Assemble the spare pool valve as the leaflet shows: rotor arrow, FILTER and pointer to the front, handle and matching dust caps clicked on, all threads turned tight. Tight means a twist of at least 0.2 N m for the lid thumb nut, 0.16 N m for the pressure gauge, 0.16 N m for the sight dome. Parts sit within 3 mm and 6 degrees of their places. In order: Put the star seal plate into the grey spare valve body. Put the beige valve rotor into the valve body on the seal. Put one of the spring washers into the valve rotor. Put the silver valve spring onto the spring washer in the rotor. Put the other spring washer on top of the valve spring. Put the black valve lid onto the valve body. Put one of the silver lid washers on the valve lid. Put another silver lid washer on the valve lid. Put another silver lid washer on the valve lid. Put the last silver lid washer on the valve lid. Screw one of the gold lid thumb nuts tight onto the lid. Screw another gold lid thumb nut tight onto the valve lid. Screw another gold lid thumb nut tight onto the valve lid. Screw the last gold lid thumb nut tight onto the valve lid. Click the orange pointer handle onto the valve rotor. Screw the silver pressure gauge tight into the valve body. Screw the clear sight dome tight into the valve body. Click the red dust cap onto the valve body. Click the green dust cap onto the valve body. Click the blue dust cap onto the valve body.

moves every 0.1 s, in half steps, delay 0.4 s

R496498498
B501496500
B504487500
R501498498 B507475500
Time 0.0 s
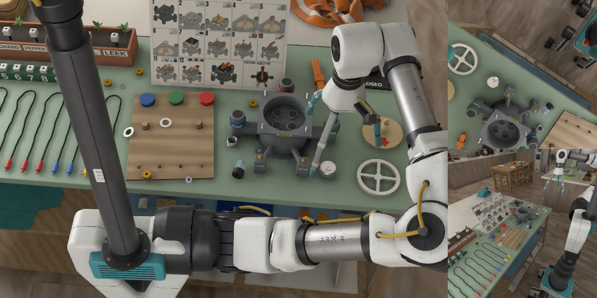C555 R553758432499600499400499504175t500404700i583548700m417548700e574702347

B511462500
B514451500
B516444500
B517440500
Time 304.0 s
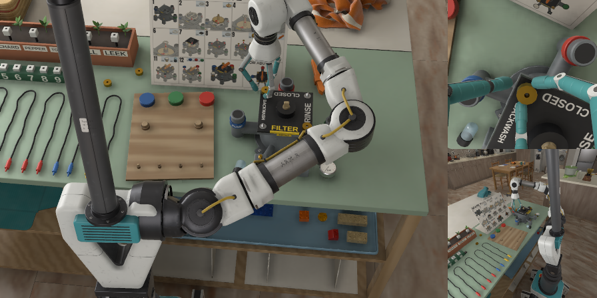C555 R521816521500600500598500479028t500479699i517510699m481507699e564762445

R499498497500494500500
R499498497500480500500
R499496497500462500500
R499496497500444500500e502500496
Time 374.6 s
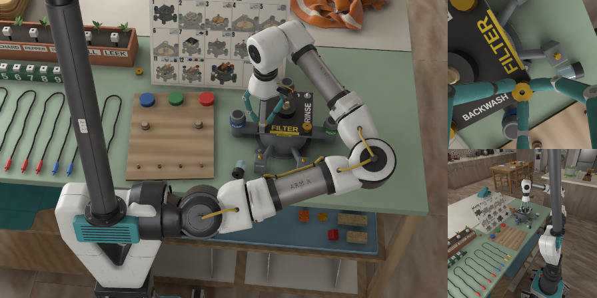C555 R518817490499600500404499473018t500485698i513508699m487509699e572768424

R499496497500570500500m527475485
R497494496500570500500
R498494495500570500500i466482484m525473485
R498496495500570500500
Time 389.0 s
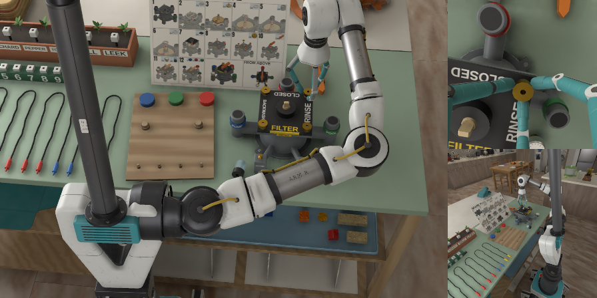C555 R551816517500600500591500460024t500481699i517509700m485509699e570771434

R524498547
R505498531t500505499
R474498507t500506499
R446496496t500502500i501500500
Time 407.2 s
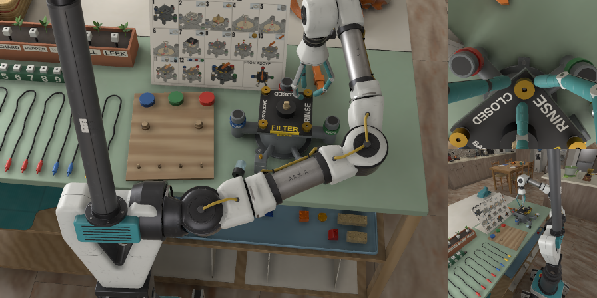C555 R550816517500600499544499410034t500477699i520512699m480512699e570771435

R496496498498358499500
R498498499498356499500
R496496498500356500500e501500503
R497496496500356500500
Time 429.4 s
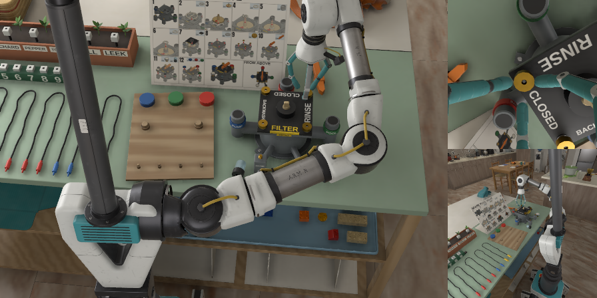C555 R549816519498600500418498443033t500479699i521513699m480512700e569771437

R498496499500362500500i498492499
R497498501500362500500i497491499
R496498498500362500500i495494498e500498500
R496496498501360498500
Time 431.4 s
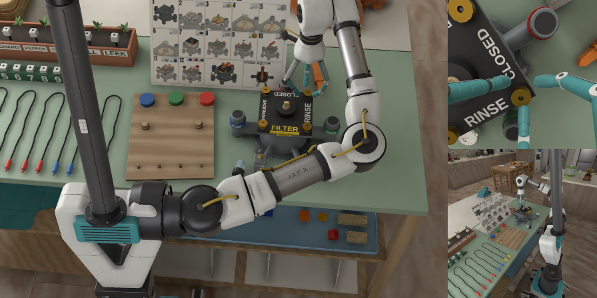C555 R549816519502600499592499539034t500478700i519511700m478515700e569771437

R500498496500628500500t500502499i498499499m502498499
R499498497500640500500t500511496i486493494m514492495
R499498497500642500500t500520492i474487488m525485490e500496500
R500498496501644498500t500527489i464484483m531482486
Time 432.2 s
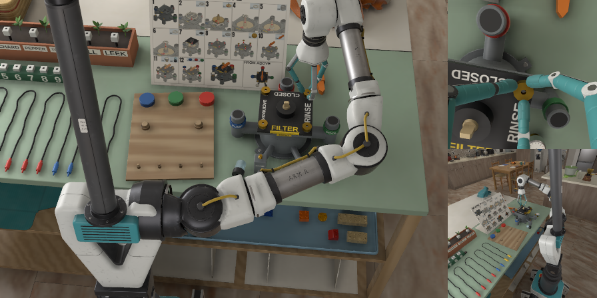C555 R551816517501600499581499441018t500487698i516500699m489512697e569771436

R503502493500646500500e502500496
R506502492500646500500e502498496
R509502491500646500500e502496496
R512502490500634500500i474502489
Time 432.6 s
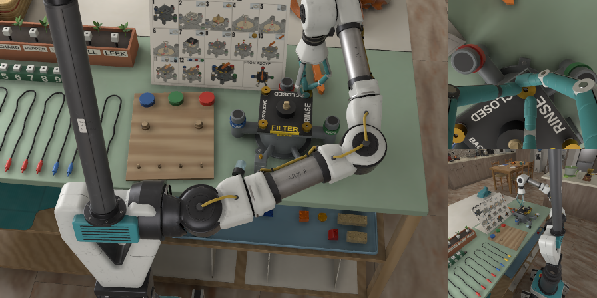C555 R550815518500600500513500401013t500492696i508489695m498517695e569771436

R512502484497598501500t500517493m502494498
R511502481496560498500
R510502478496532500500t500521492i470497488m506491496
R511500477496520498500
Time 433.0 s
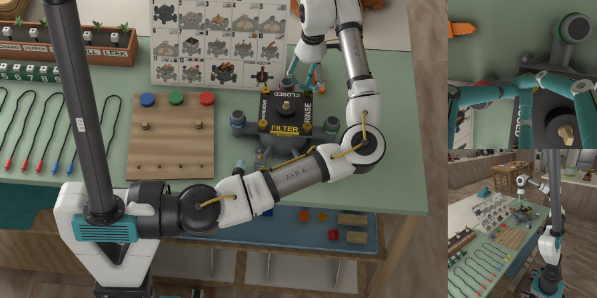C555 R549815520499600501437500422005t500495695i507489694m509500689e569771435

R511502477496516500500m506490496
R510502476494518499500t500521492i469496488m507489496
R510502476494526499500
R510502476494534499500t500521491i468495487m508489495
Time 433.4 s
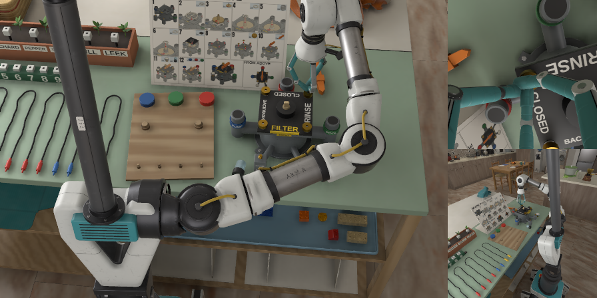C555 R549815520499600502419500442004t500497696i507490694m509501689e570771435

R509504473496540498500t500522490i467495486m509488494
R509504473496542500500t500522490
R509504473496544500500
R507504472494544499500t500522490
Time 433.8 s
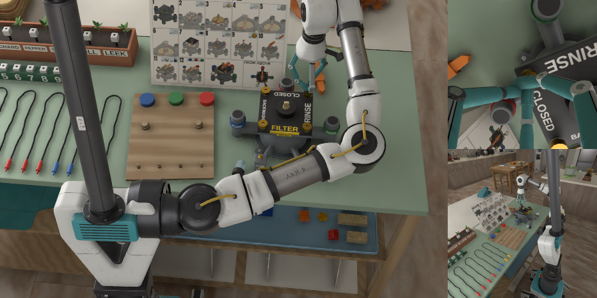C555 R550815521499600502411500455003t500498696i507490695m510502691e569771435

R507504472494544499500
R505504471494540499500i467494486
R506504470493532501500
R504504469493524501500
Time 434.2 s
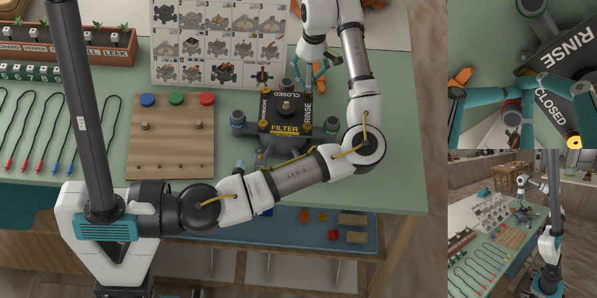C555 R550815521499600503403500474003t500499696i507491695m510502691e570771435

R503504470493518501500t500520491m508486493
R501504470494516499500
R499500484498514499500t500514495i474497489m504485496
R495500502498516499500
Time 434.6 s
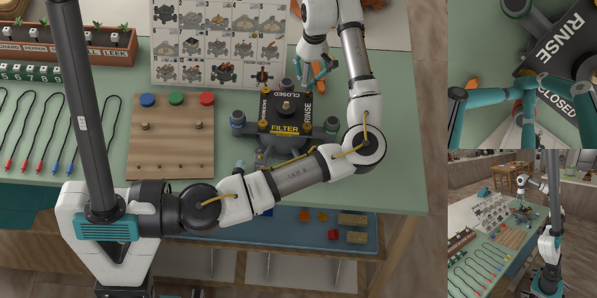C555 R551815521500600503400500495005t500502695i506490695m512504691e570771435

R494498504500522500500t500513495m503485497
R495500502500518500500i476498489m503484496
Rt500511495i478499490m501485497
Rt500506498i484502495m496489501
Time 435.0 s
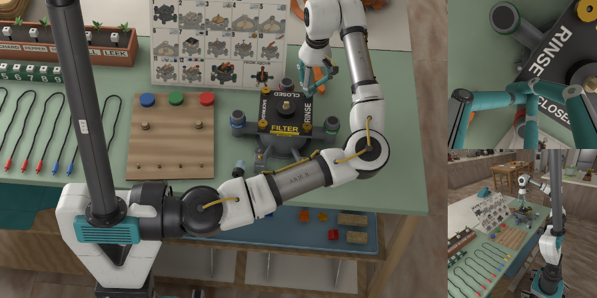C555 R552816517500600500400500503018t500511693i495485692m519503688e570772434

Rt500502500i489505497m491492503
R498498499t500496503i496509502m484495507
Rt500490505i503514505m477499509
Rt500488505i505514505m476500509
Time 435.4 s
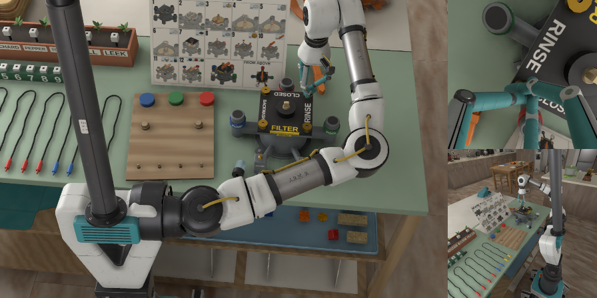C555 R551815517500600500401500511018t500511693i494485693m520503688e570772434

Rt500488505i505515505m476500509
hold
Rt500490504i503514504m478500508
R499496497m479499508
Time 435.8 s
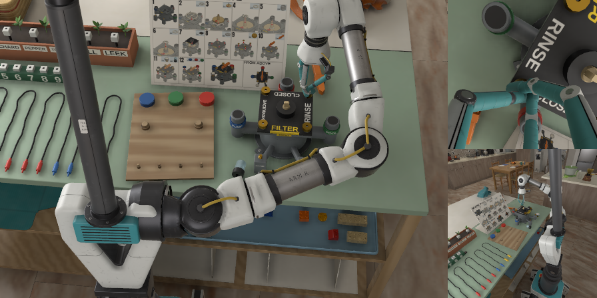C555 R551815517500600500401500511014t500509695i497486695m516503691e570772435

R499490497498500499500t500492503i501513503m480499507
R499484497
R496480498t500493503m481498507
Rt500496502i495509500m485496505
R496490498t500495502i496510501m484497506
Rt500492503i500512502m481499507
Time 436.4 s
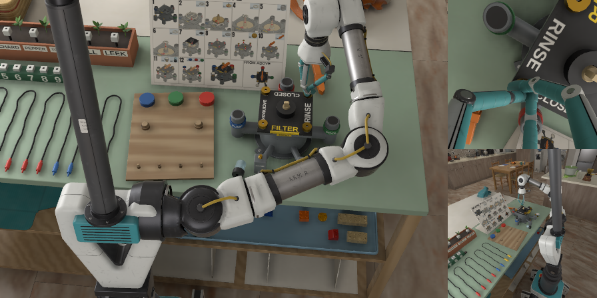C555 R551814517500600500401500511012t500508695i499487696m516503691e570771435

Ri501513503m480499507
hold
Ri500512502
Ri500512502m480499507
Rt500490504i502512503m480502508
Rt500482504i509516504m474505508
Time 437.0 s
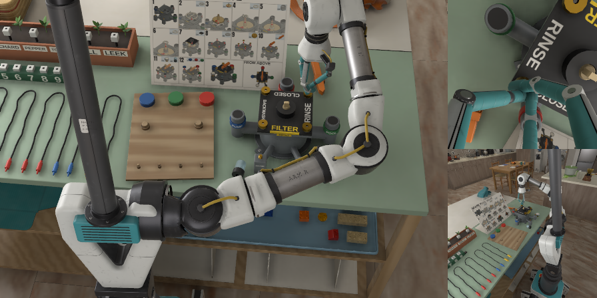C555 R551813517500600499401500511011t500507696i500488696m515504692e569771435

Rt500473504i518521504m468508508
Rt500470503i520523503m466510507
Rt500480502m477505503
Ri505506500
hold
Ri500501500
hold
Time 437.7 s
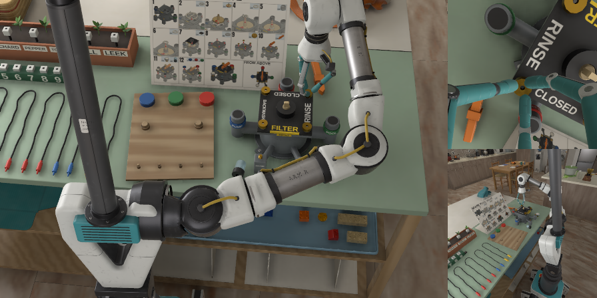C555 R551813517500600499401500511033t500477699i520510699m481513699e569771435

hold
R496500498500468500500
R496504498500436500500
R498508499500400500500
R499512497501380498500
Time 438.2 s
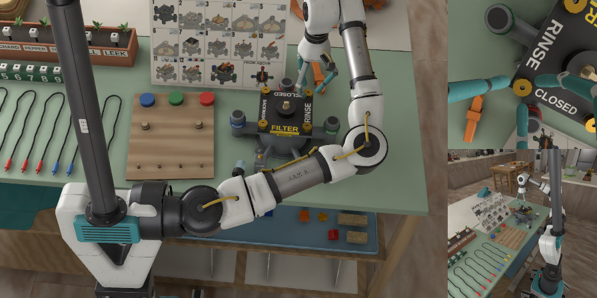C555 R551813517500600499401500511036t500476700i521512699m479512699e569771435

R499512497501368498500
R497514496501366498500e503504493
R498510499500378500500
R496508498500396500500
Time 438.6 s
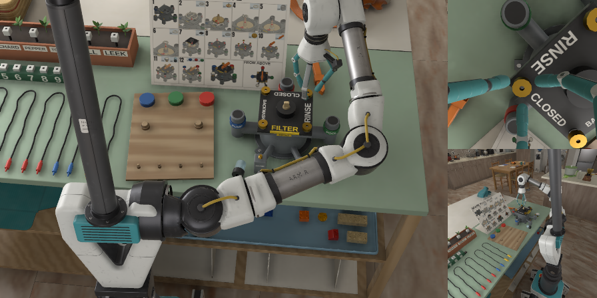C555 R551814517500600500410500457036t500476700i521512699m479512699e570772435

R496504498500422500500
R496502498500448500500
R499500497500472500500
R499498497
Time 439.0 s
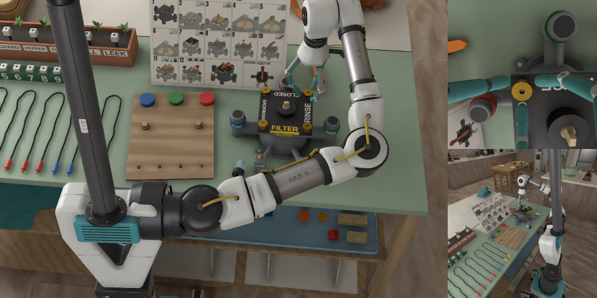C555 R551816517500600500451500413036t500476700i521512699m479512699e570772434

hold
hold
hold
Rt500505500i496498500m504498500
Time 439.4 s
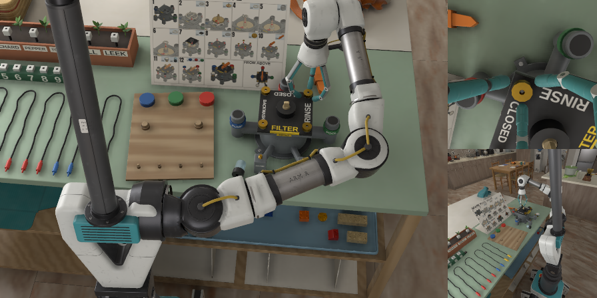C555 R551817517500600500472500404036t500476700i521512699m479512699e570773434

R496498500
Rt500505500i496498500m504498500
Rt500505500i496498500m504498500
Rt500505500i496497500m504498500
Rt500505500i499500500m504498500
Rt500500499m504498500
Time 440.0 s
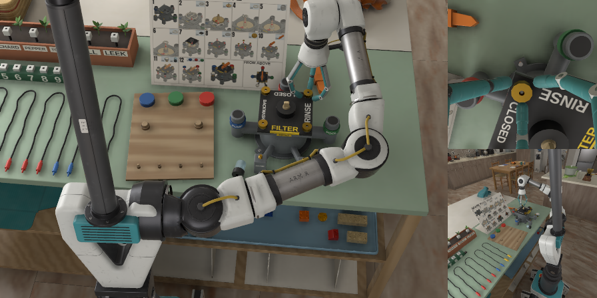C555 R551817517500600500472500404028t500480700i518510699m482510699e570773435

Rt500510496i487492495m511493496
R497496496t500520492i475485489m522487490
Rt500521493i474485489m523486490
Ri476485490m522487490
hold
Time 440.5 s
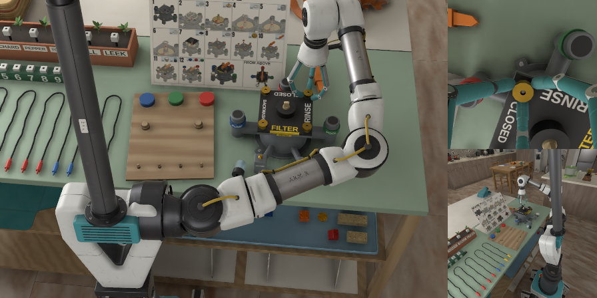C555 R551817517500600500472500404019t500485699i514509699m487508699e570772435

hold
Ri478484490
R496496498500508500500
R496496498500526500500
R496496498500542500500
R497496496500552500500
R497496496500554500500i476485490m520485490
R499496497500556500500
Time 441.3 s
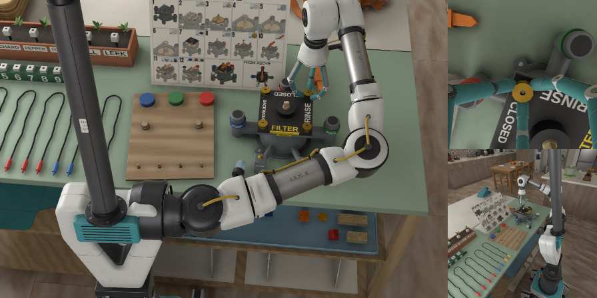C555 R551817517500600500465500406019t500485699i515509699m487509699e570773435

R499496497500556500500t500522492i470487488m520480489
R499494497500558500500t500525490i466487485m522477487
R500494496500558500500t500528489i462487483m524473485
R500494496500558500500t500527489i461489483m521471485e501496498
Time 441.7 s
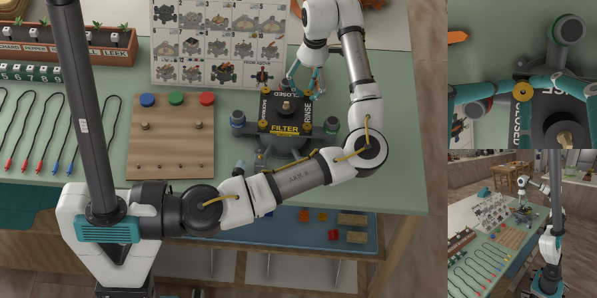C555 R551817518500600500442500419019t500485699i517505699m490511698e570773435

R498494495500550500500i460490483m519469486
R499494493500540500500i459492483m518467486
R497496496500486500500t501527489m517466485
Rt501527489i458494483m516465485
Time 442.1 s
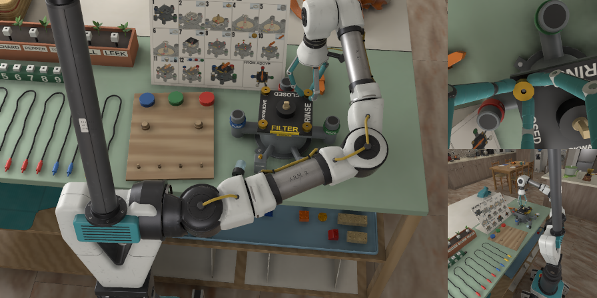C555 R551817518500600500419500441019t500485699i518503699m494513698e570773435

hold
Rt501527490i458494483m517465485
Rt501527489m518464484
Rt501514495i480494493m512485493
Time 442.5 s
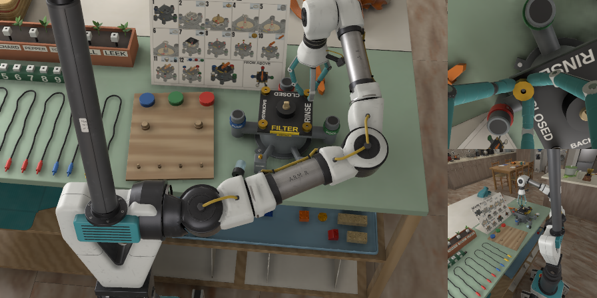C555 R551817518500600500417500445019t500485699i517504699m492512698e570772435

R498494499t500501500i501498500m501500500
Rt500499500i502499500m499501500
R499492497t500499500i501500500m498500500
R499492497t500498500i501500500m498500500
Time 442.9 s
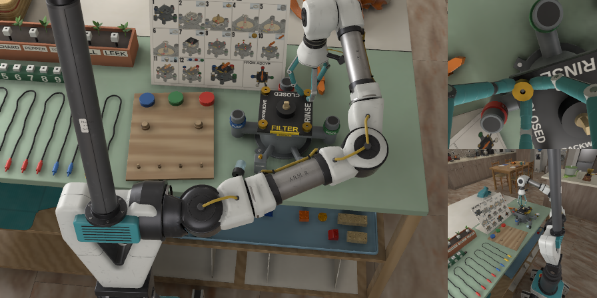C555 R551817518500600500419500441019t500484699i515507699m491511698e570772435

R497490496t500498500i501501500m498500500
R498480499t500491500i506505500m489502500
R499460502500502500500t500486500i510508500m483504501
R506446521500508500500i509507500
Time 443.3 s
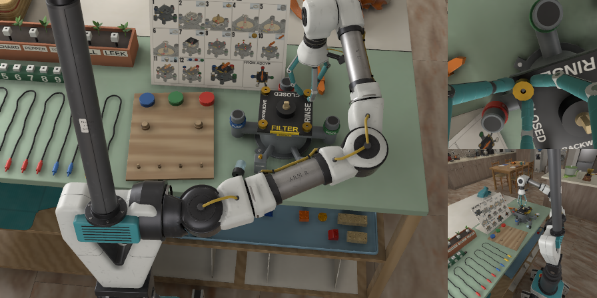C555 R551817518500600500418500442024t500482699i518507700m489514699e570772435

R514444549500518500500m492502500
R524466583499528497500i502502500
R535502611499536497500i500501500m499499500
R541540622499538497500
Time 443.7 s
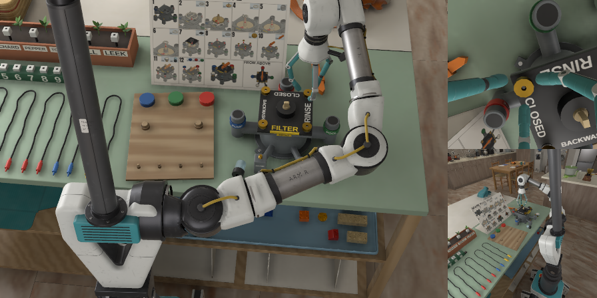C555 R552811519499600500417499444052t500468699i528515700m473517700e569771437

R542570620500540496500
R537588607502538496500
R530594588503536495500
R522592569502532496500
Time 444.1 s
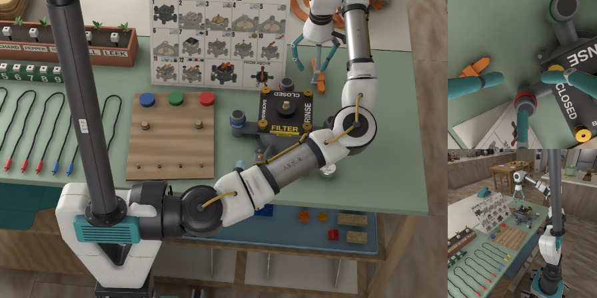C555 R556810534500600499409499459054t500467699i529516700m471517699e562767451

R517586548502528496500
R509576531502522496500
R506562516504516497500
R502542505503510499500
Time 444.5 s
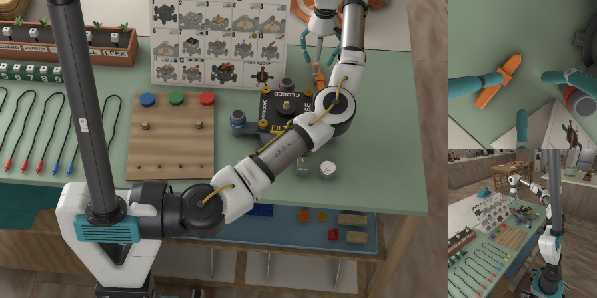C555 R562825551501600498402500478054t500467699i529516700m471517699e554770464

R499522502503506499500
R496508498
hold
hold
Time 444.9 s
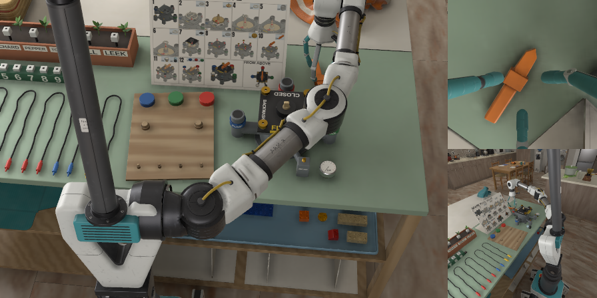C555 R564837555502600498401502489054t500467699i529516700m471517699e552775467

hold
R502506501
R503518504
R503530504
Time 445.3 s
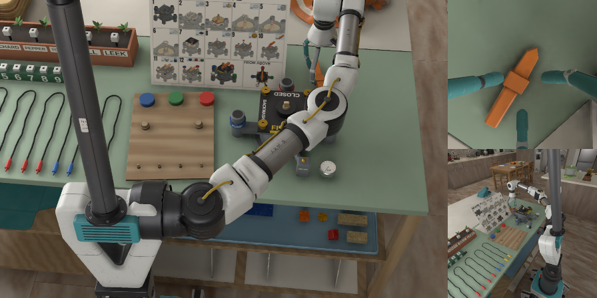C555 R564838555502600499400502490054t500467699i529516700m471517699e552775467

R502536501
R499532497500500500500
R499524497
R497514496
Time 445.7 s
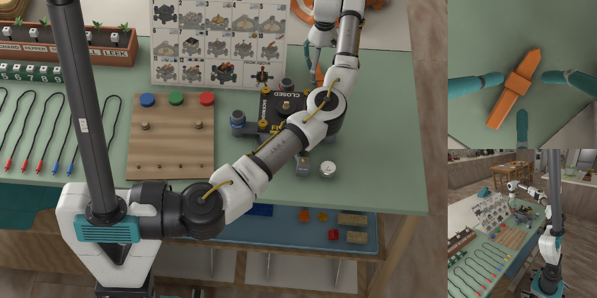C555 R565842556502600499400502490054t500467699i529516700m471517699e551776468

hold
hold
hold
Rt500502500i497499500m502499500
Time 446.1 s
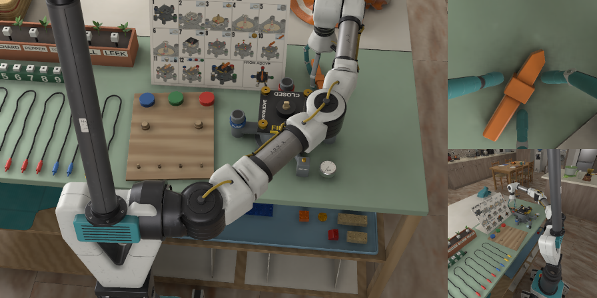C555 R565846556502600499400502490054t500467699i529516700m471517699e552779468

Rt500504500i495497500m504498500
Rt500504500i495497500m504498500
Rt500504500i495497500m504498500
Rt500504500i495497500m504498500
Rt500504500i495497500m504498500
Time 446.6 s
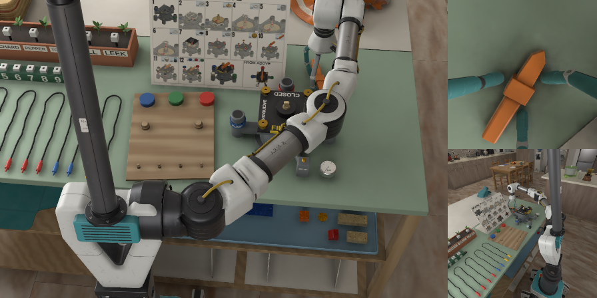C555 R565846556502600499400502490049t500469699i526515700m473516699e552779468

Rt500504500i495497500m504498500
Rt500499500i499499499m504498500
Rt500499500m504497500
Rm504497500
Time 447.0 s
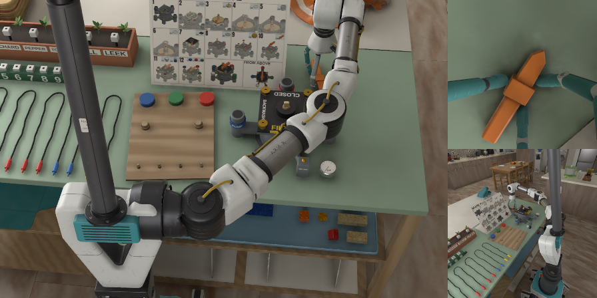C555 R565846556502600499400502490036t500474699i520512700m478513699e552779468

Rm504497500
Ri501501501m504497500
Rm505497500
Rm505496499
Rm506496499
Rt500506499i493496498m507495497
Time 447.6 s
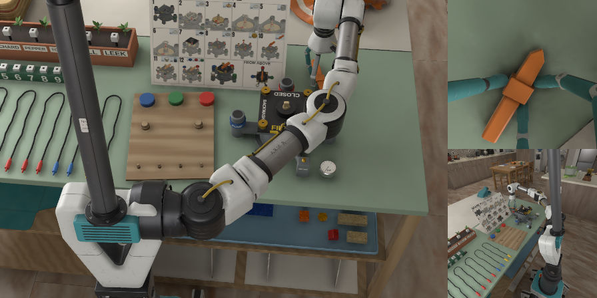C555 R565846556502600499400502490034t500473700i520511700m483510700e552779468

Rt500516496i481489493m518489492
Rt500525492i471483488m528482486
Rt500526491i470482487m529481485
Rt500528490i480483490m522479487
Rt500527491i485482492m518478489
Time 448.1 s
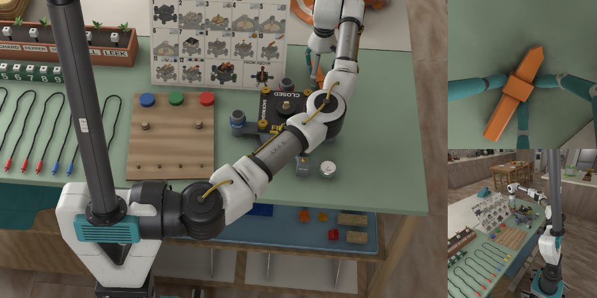C555 R565846556502600499400502490031t500473700i519511699m487509700e552779468

R497490496i485481492m517477489
R497482496i486480492m517476489
R497464496m516476489
R495444496i486480492m515475490
